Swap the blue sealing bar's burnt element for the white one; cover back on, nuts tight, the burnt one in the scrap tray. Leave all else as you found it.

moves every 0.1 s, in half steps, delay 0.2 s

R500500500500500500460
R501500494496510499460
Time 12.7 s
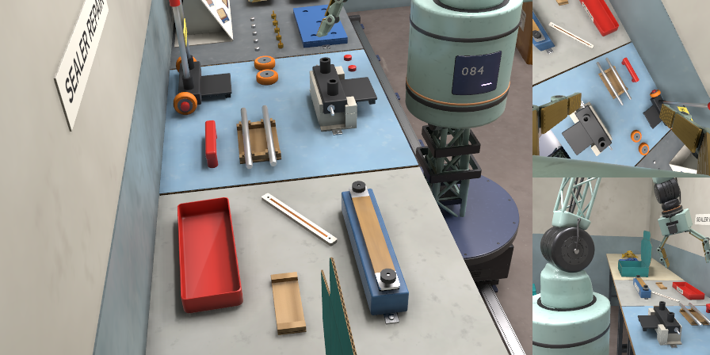C537 R498651599462592492422473556176e582473639

R506500483490528497460
R509500473481546494460
R511502464475562493460
R513504460471570492460
R517506457471570492460
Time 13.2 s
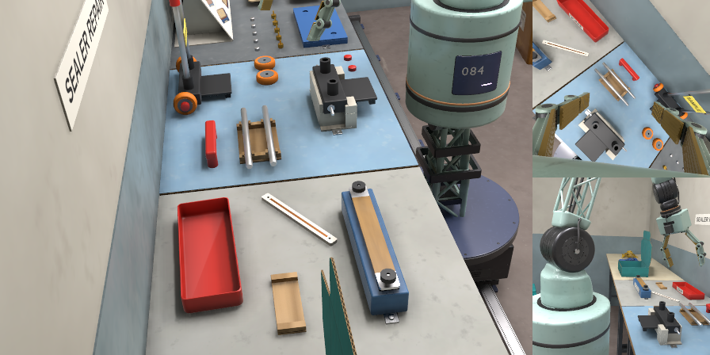C537 R500651595463592492438481576140e583473637

R517504459471570492460
R515506458470572490460
R513508458472572490460
R513510458472572490470
R517510457472572490500
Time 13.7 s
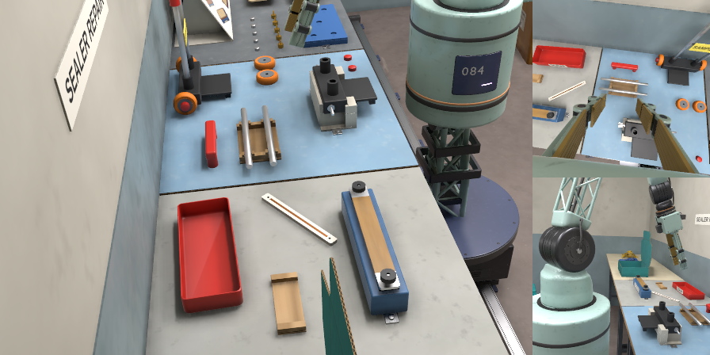C537 R503652584464593493498507600068e583474632

R515508460473572491500
R515512460473572491500
R515512460472572490500
R515512458474574489500
R515512458474576489500
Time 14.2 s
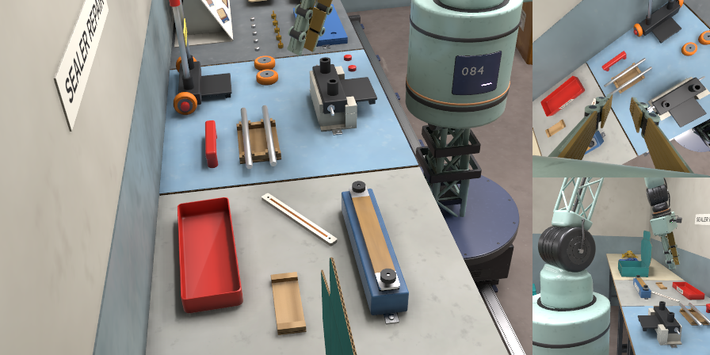C537 R507655573467594494561526575046e581476624

R515516458477576491500
R513516458477574491500
R515516458476574489500
R517518459476576489500
R515518460477576491500
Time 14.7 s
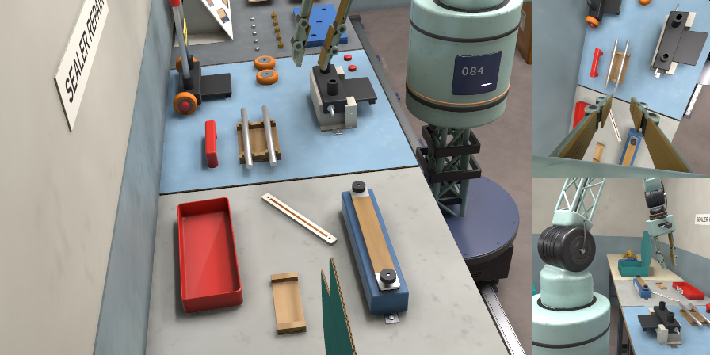C537 R511658562471596495595530512046e579479616

R515518460479576491500
R515518460481578490500
R513520458481578490500
R515522458481578490500
R515522458481578490500
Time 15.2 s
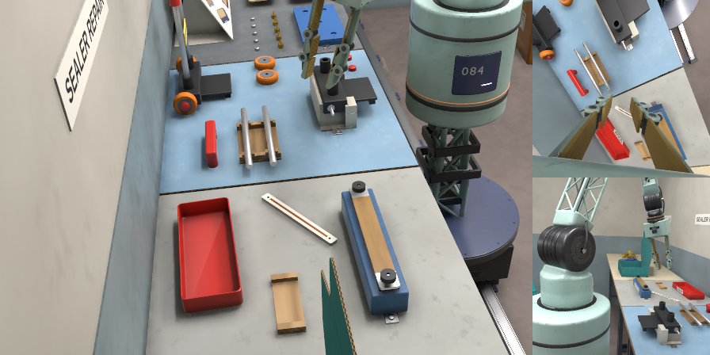C537 R515663552475597497579518442046e577482607

R515524460483580490500
R515524460483578490500
R515524458485578492500
R515524458485580492500
R515526460487580492500
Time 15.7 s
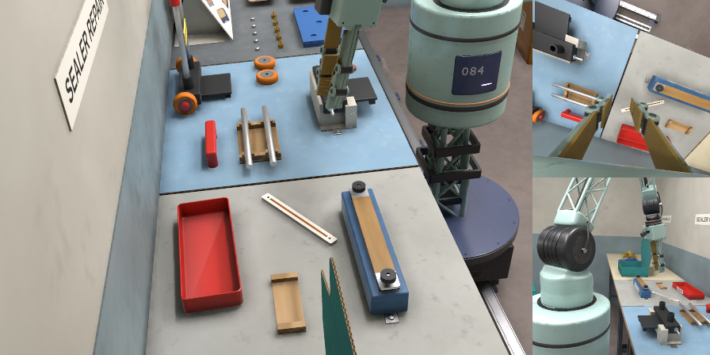C537 R518669541481598498521502402046e574488597

R513528460487580492500
R515530458487580492500
R515528458487580492500
R515528460489580491500
R515530458491580491500
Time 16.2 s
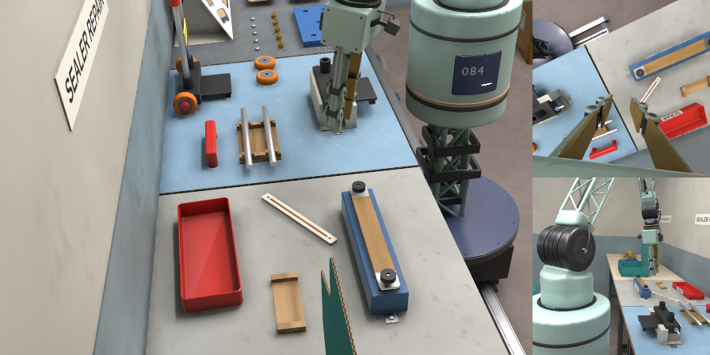C537 R522676530487599500449493415046e570494587

R515534458491582491500
R515532458491582491500
R515532460493582491500
R513534458495582493500
R513534464497576492500
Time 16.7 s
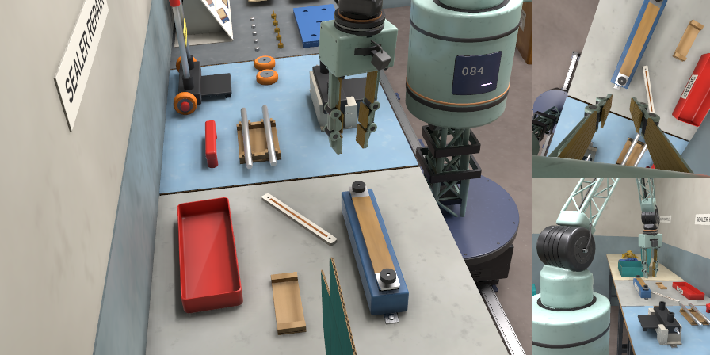C537 R526684519494600500404494473046e567502577

R512528470497564494500
R507518477496544497500
R504512485497526496500
R503506496498512498500
hold
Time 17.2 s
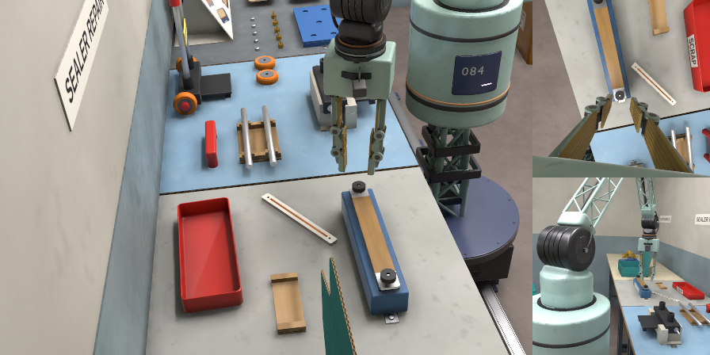C537 R529691511499600501404499529046e564509568

R502498500498500500500
hold
hold
R500502500
R499516496
R501530494
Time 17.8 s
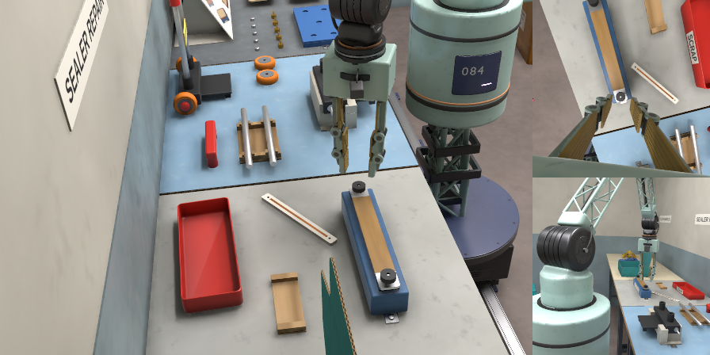C537 R529691510500600500405500532046e564510568

R501540494
R499540496
R500534498
R500522498
hold
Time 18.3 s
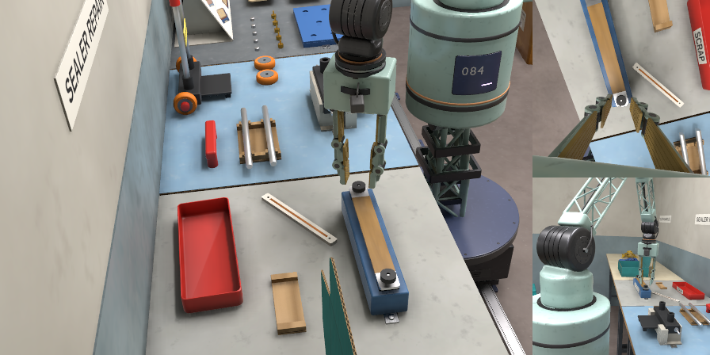C537 R529699509500600500405500532046e561515563

hold
hold
R500500500500500500469
hold
hold
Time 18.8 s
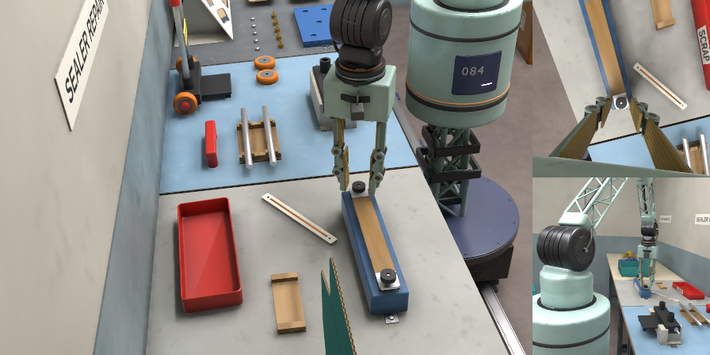C537 R529702509500600500405500532046e561516562

hold
hold
hold
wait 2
R500500500500466500500
R500500500500430500500
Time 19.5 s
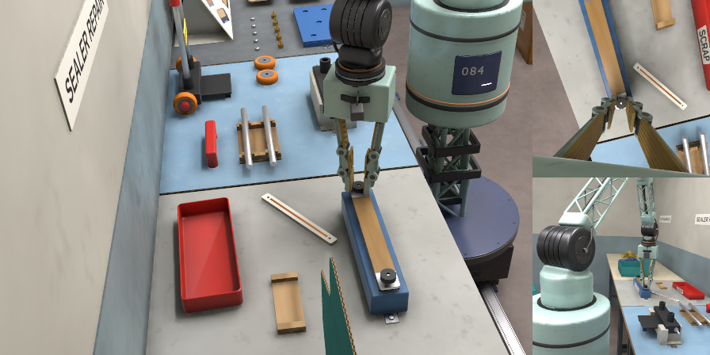C537 R529702509500600500405500532025e561516562

R500500500500414500500
R500500500500416500500
R498500500500416500500
R498500500500414500500
R498500500500416500500
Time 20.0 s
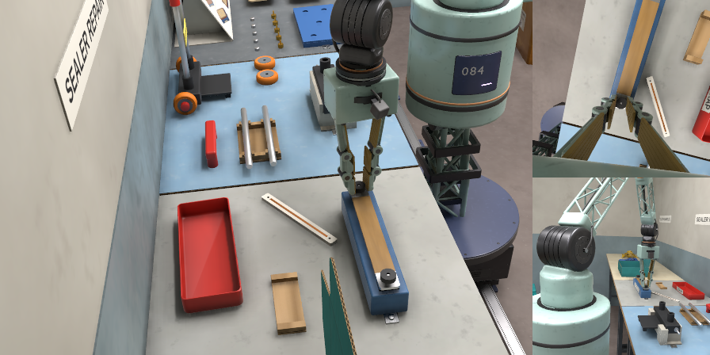C537 R529702509500600500404500471025e561516562

R498500500500416500500
R498498500500416500500
R496498501500416500500
R496498499500414500500
R496498499500414500500
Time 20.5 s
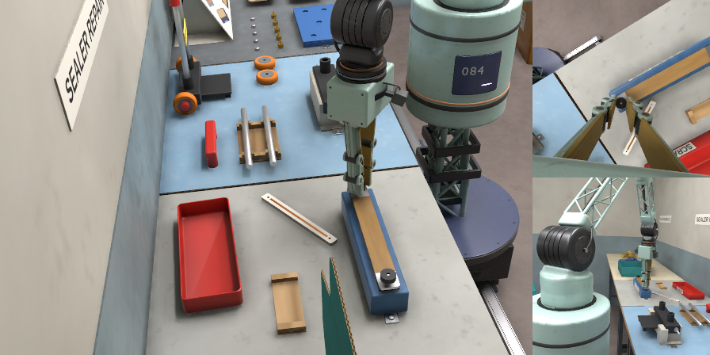C537 R530702509500600500452500412025e561516562

R496498499500416502500
R496498499500416502500
R496498499500416502500
R496498497500416502500
R496498497500416502500
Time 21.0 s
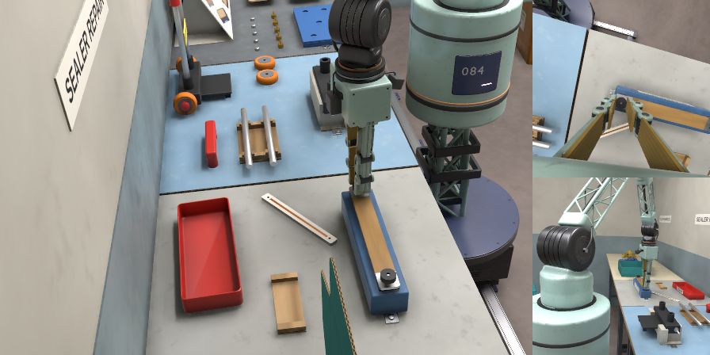C537 R530702509501600500528500404025e560516562

R496498497498414502500
R496498497498414502500
R497498496498416502500
R497498494498416500500
R497496494498416500500
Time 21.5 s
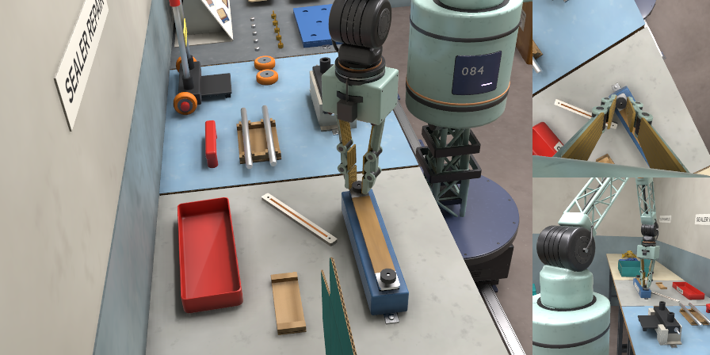C537 R529702510500600500587500451025e560516562

R497496494498416500500
R497496494498416500500
R499496494498416500500
R499496494498416500500
R499496496498416500500
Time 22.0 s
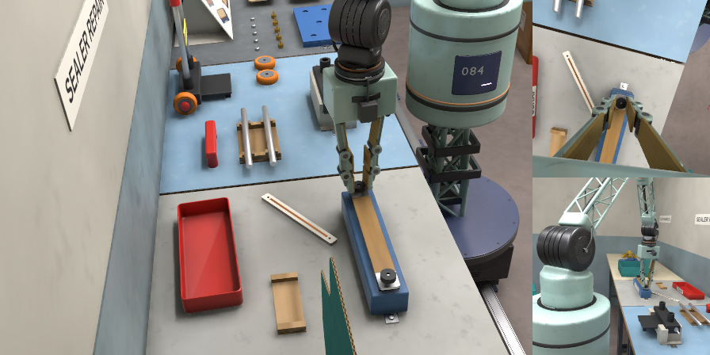C537 R529702510500600501597499526025e560516562

R499496496498414500500
R499496496498414500500
R501496496498416500500
R501496496500416498500
R501496496500414498500
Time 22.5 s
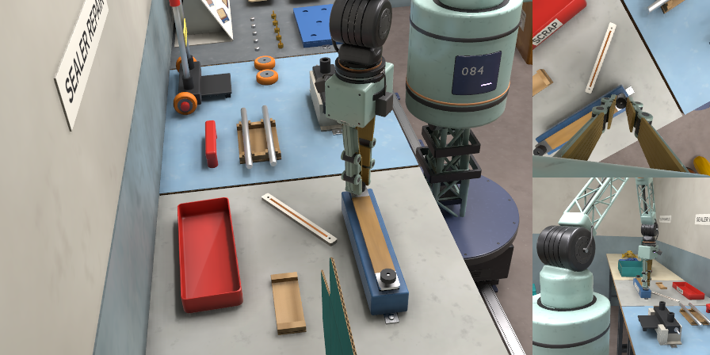C537 R529701509500600501551500586025e561516562

R502496498500416498500
R502494498498416500500
R502494498498416500500
R502494498500416500500
R502494498500414500500
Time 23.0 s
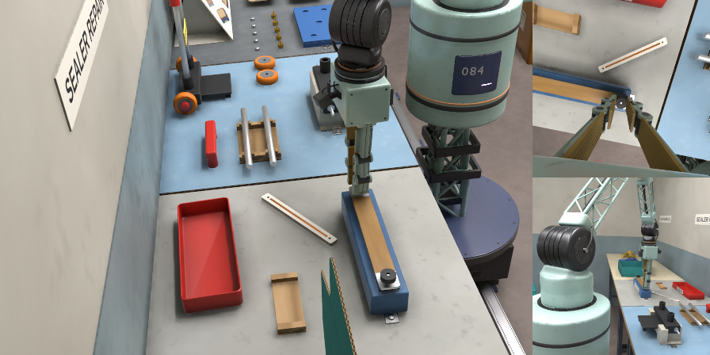C537 R529701509500600500476500597025e561516562

R502494500500424500500
R502494500500456500500
hold
hold
R500494500500502498511
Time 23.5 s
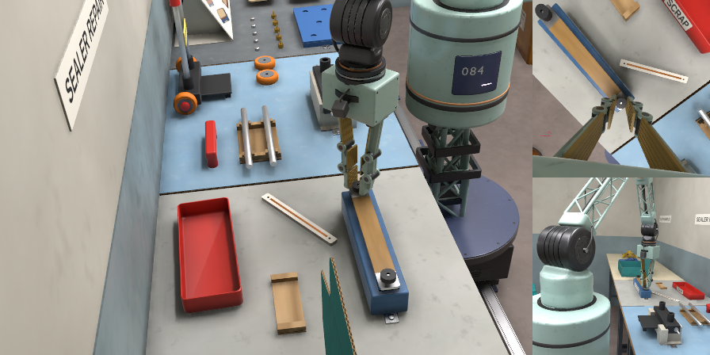C537 R529701509500600500427500568025e561516562

hold
R500494500500500500500
R502500500
R502502500500502500500
R500502500500526500500
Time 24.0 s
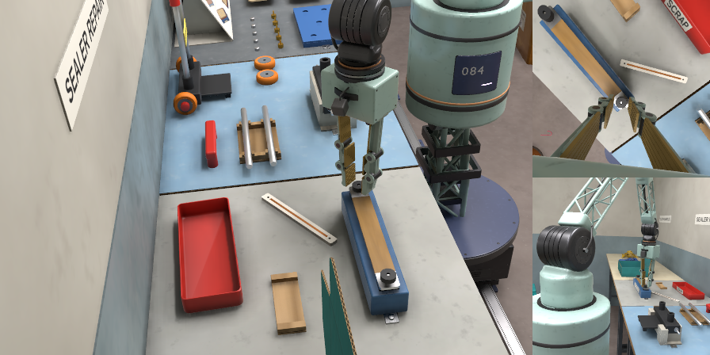C537 R529701509500600500426500568036e561516563

R500500500500558500500
R500500500500578500500
R500500500500584500500
R500502500500582500500
R500500500500582500500
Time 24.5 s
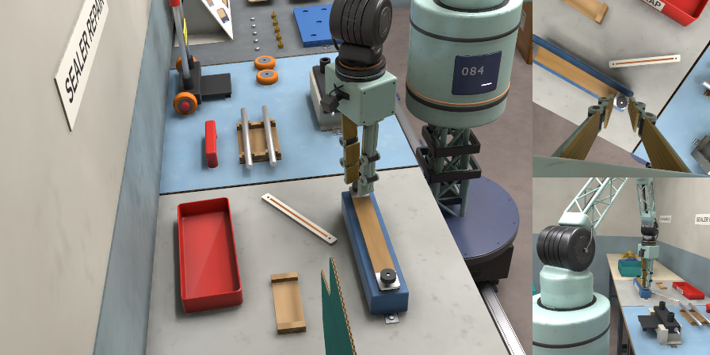C537 R529701509500600500461500592036e561516562

R500500500500584500500
R500500500500584500500
R500502500500584500500
R500500502500582500500
R500500500500582500500
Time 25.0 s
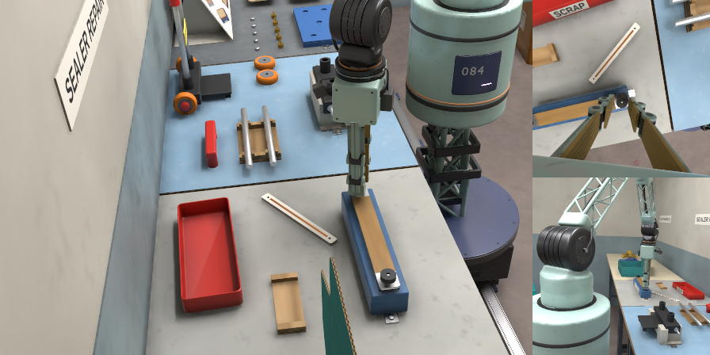C537 R529701509500600500536500593036e561516562

R500500500500584500500
R500502500500584500500
R500500500500582500500
R500500500500584500500
R500500500500584500500
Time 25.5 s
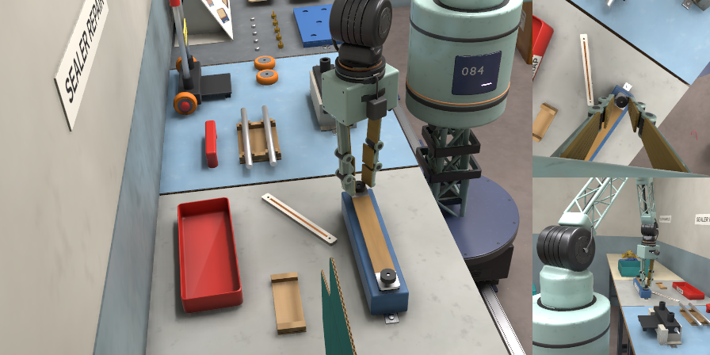C537 R529701509500600500590500543036e561516562

R500502500500584500500
R500500500500582500500
R500500500500582500500
R500500500500582500500
R500502500500584500500
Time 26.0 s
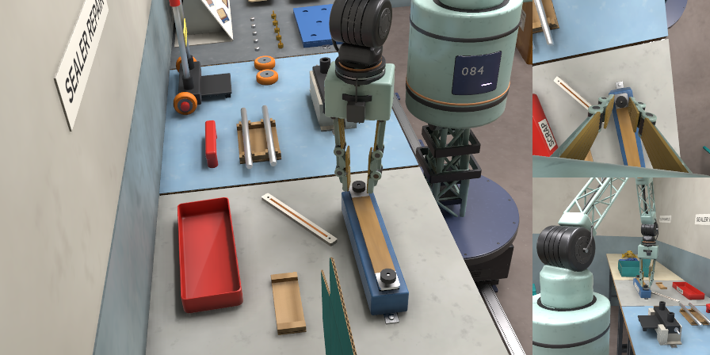C537 R529701509500600500595500468036e561516562

R500500500500584500500
R500500500500584500500
R500500500500584500500
R500502500500582500500
R500500500500582500500
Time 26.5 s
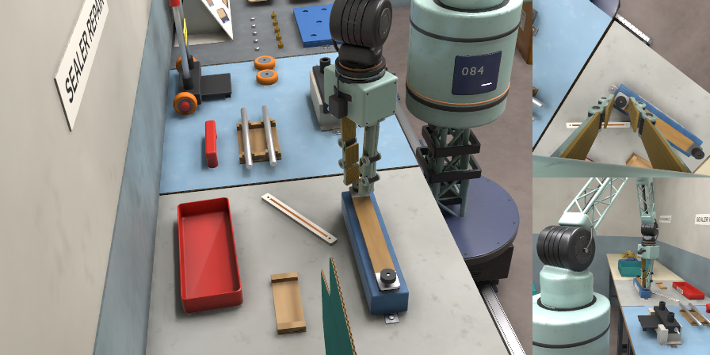C537 R529701509500600500546500411036e561516562

R500500500500582500500
R500500500500584500500
R500500500500584500500
R500500500500584500500
R500500500500578500478
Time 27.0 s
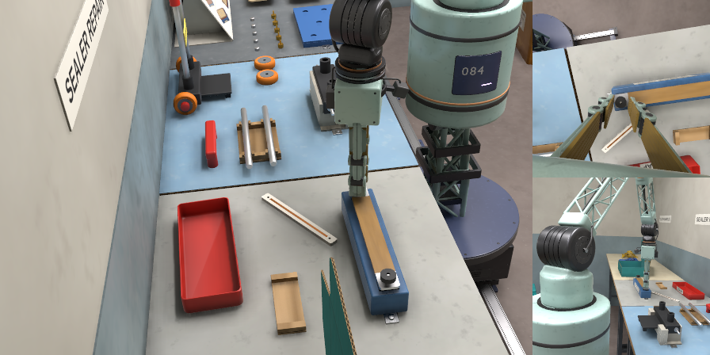C537 R529701509500600500472500404036e561516562

R500502500500552500500
hold
hold
R500500498498496500500
R500500498498468500500
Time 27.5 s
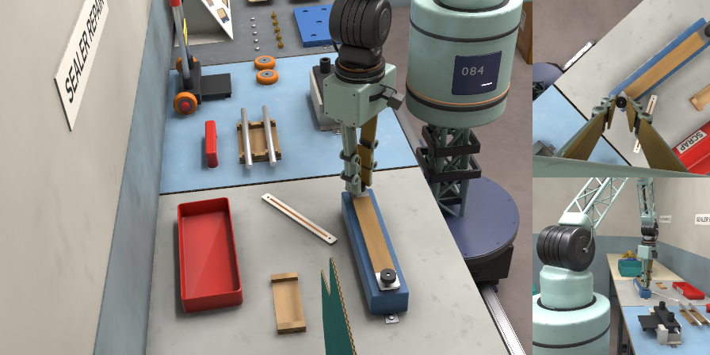C537 R529701509500600501432501427025e561516562

R500500498500436500500
R500500498500418500500
R500500498500416500500
R500500498500416500500
R500498498500414500500
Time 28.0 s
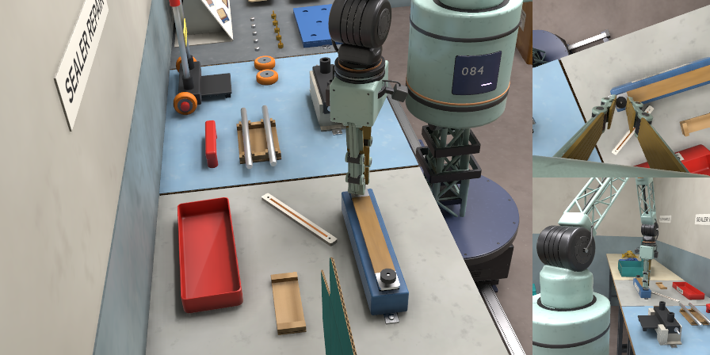C537 R529701509500600500470500405025e561516562

R500498498498414500500
R500498498498414500500
R500498498500414500500
R500498498500416500500
R500498498498416500500
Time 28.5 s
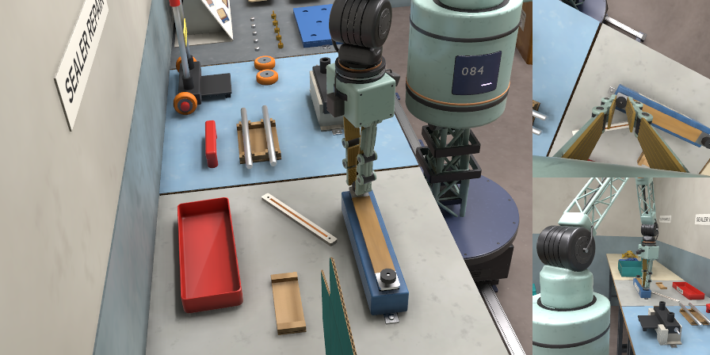C537 R529701509500600500545500411025e561516562

R500498498498416500500
R500498498500416500500
R500498498500414500500
R500498498500414500500
R500496498500416500500
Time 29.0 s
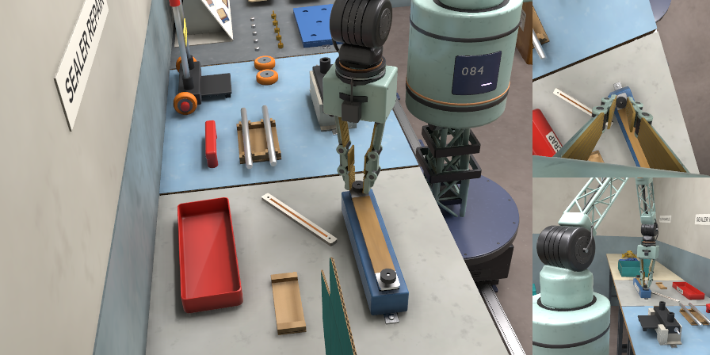C537 R529701509500600500594500466025e561516562

R500496498500416500500
R500496498500416500500
R500496498500414500500
R500496498500414500500
R500496498500416498500
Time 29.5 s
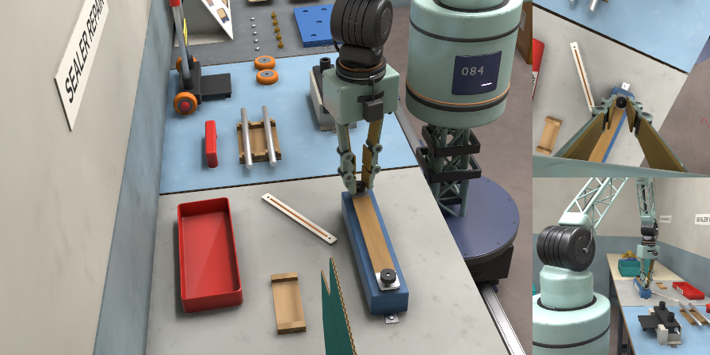C537 R529701509500600500591500541025e561516562

R500496498500416498500
R498496498500416500500
R500496498500416502500
R500494498500414500500
R500494498500414500500
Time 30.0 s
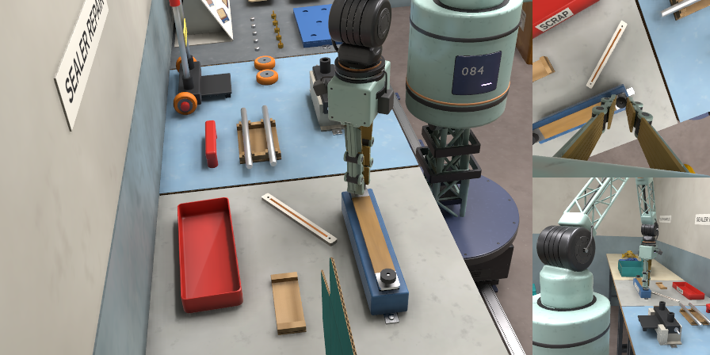C537 R529701509500600500538500593025e561516562

R500494498500416500500
R500494498498416500500
R500494498498416500500
R500494498500414500500
R500494498500422500500
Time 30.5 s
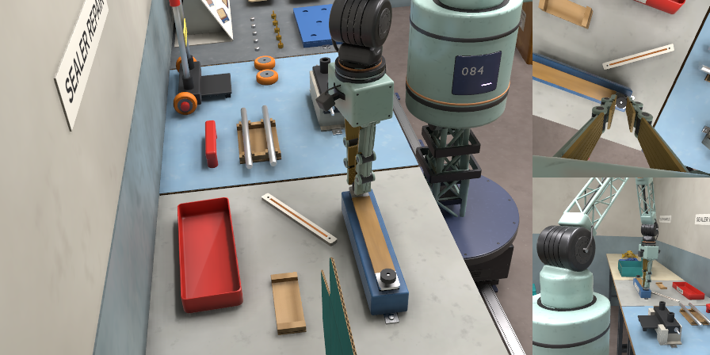C537 R529701509500600500463500593025e561516562

R500494498500452500500
hold
hold
R500494498498500500511
hold
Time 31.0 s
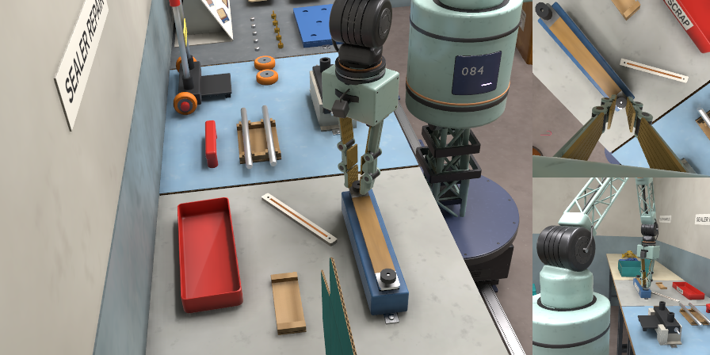C537 R529701509500600501427500568025e561516562

hold
hold
hold
R500500500500522500500
R500500500500554500500
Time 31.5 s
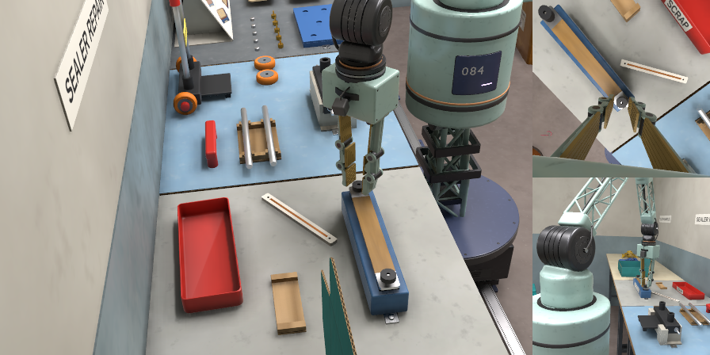C537 R529700509500600500427500568036e561515563

R500500500500578500500
R500502502500584500500
R500502500500584500500
R500500500500582500500
R500500500500582500500
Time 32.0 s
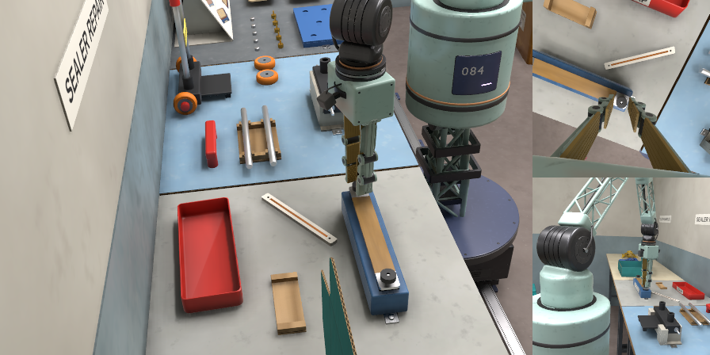C537 R529701509500600500475500597036e561515563

R500500500500582500500
R500502500500584500500
R500500500500584500500
R500500500500584500500
R500500500500582500500
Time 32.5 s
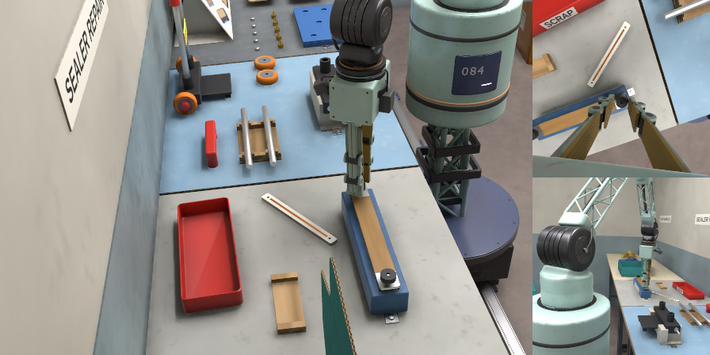C537 R529701509500600500549500587036e561516562

R500500500500582500500
R500500500500584500500
R500500500500584500500
R500502500500582500500
R500502500500582500500
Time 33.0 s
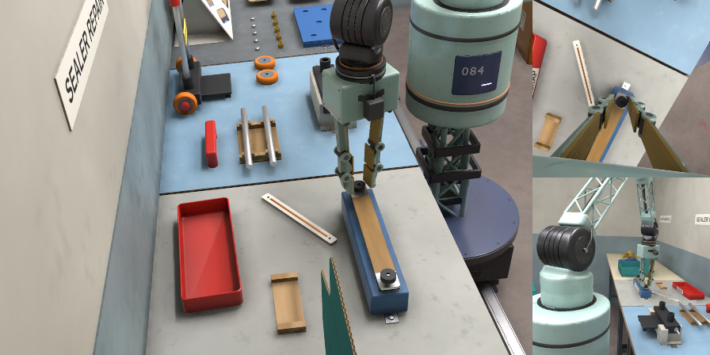C537 R529701509500600500596500529036e561516562

R500500500500584500500
R500500500500584500500
R500500500500584500500
R500500500500582500500
R500500500500582500500
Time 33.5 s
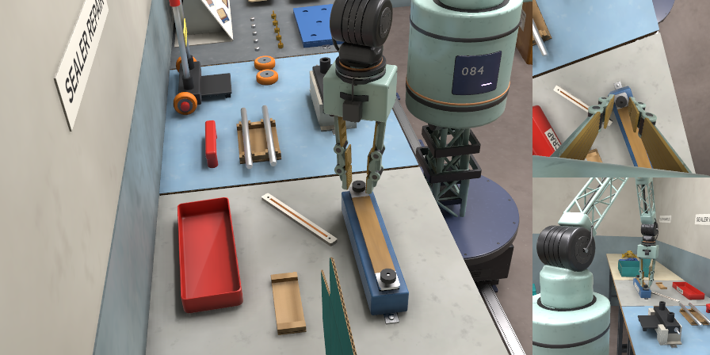C537 R529701509500600500589500455036e561516562

R500500500500584500500
R500502500500584500500
R500500500500582500500
R500500500500582500500
R500500500500584500500
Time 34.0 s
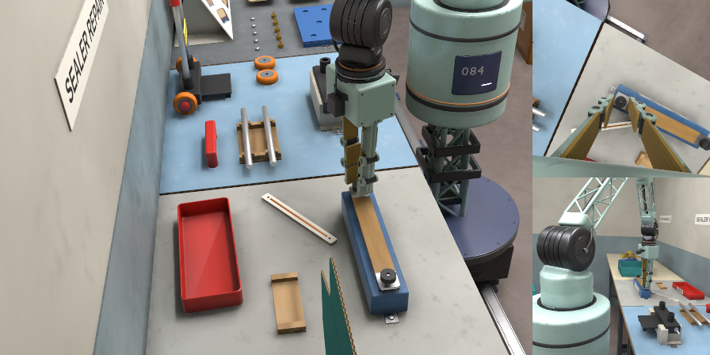C537 R529701509500600500534500406036e561516562

R500502500500584500500
R500502500500584500500
R500500500500584500500
R500500500498580500478
R500500500498554500500
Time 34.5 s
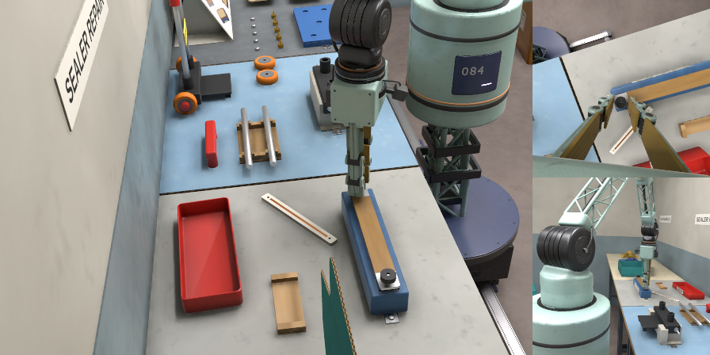C537 R529701509500600500459501409036e561516562

R500500500500524500500
R500500500
hold
hold
R498500498500496500500
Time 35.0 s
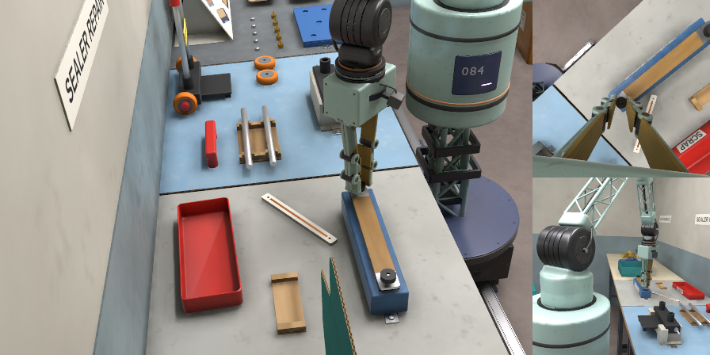C537 R529701509500600500431500427025e561516562

R498500498500472500500
R498498498500438500500
R500498498500418500500
R498498498500414500500
R498498498500414500500
R498498498500416500500
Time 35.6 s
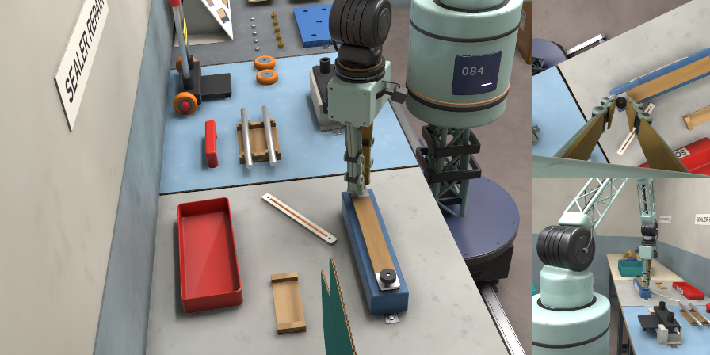C537 R529701509500600500461500408025e561516562

R498498498500414502500
R498498498500414500500
R498498498500414500500
R498498498500414500500
R500498498498414502500
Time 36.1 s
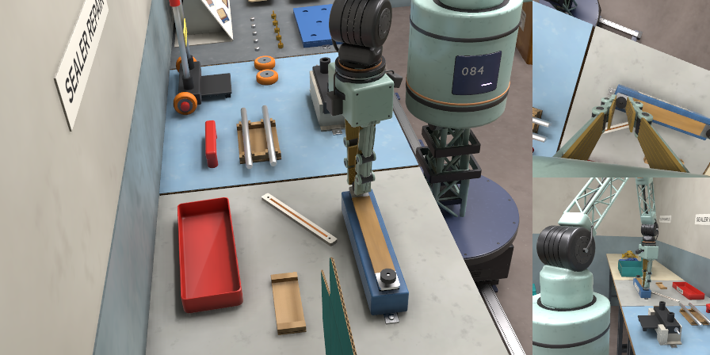C537 R529701509500600500536500407025e561516562

R498496498498416502500
R500496498498416500500
R498496498500414500500
R498496498500414500500
R500496498500414500500
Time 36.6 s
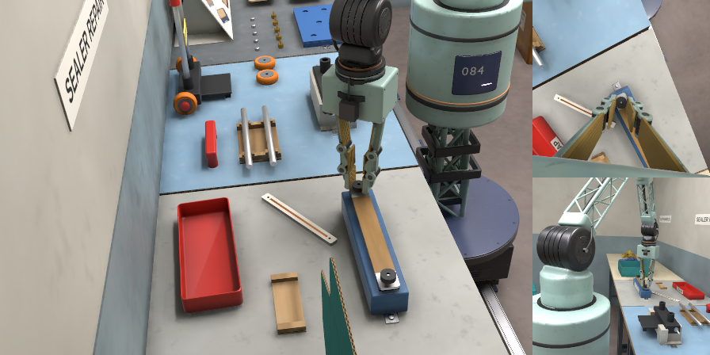C537 R529701509500600500590500457025e561516562

R500496498500414500500
R500496498500416500500
R500496498500416500500
R500496498500414500500
R500494498500414500500
